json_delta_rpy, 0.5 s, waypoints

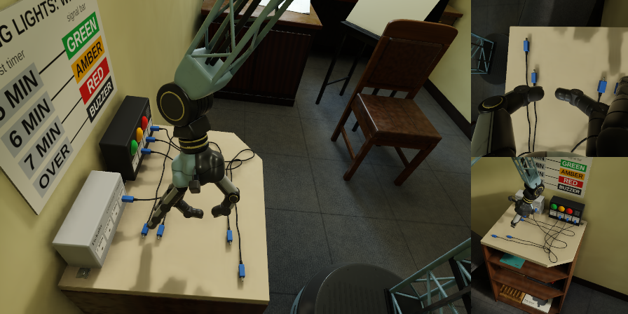R 702 30 72, -28 28 -92, 95 25 -21, 18, tips 0 -22 158, 30 125 157, 0 20 160, -30 125 157. Camera 625 364 628, 7 -70 -71, -97 -21 11

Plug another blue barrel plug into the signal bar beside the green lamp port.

{"arm": {"position": {"x": 4.5, "y": 31.7, "z": -19.4}, "rotation": {"roll": 0.0, "pitch": 0.0, "yaw": -0.1}, "thumb": {"thumb_x": 0.0, "thumb_y": -0.1, "thumb_z": -0.1}, "index": {"index_x": 0.0, "index_y": 0.3, "index_z": 0.3}, "middle": {"middle_x": 0.0, "middle_y": 0.1, "middle_z": -0.1}, "ring": {"ring_x": 0.0, "ring_y": -0.6, "ring_z": 0.0}}}
